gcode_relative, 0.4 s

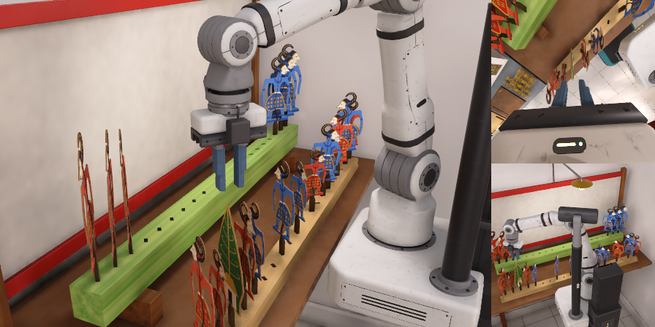R 275 417 1131, -1 0 -100, -60 -80 0, 22. Base. Camera -90 1073 1468, 42 -82 -38, -89 -46 0

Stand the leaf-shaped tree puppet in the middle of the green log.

G91 G1 X-0.5 Y-0.3 Z-13.6
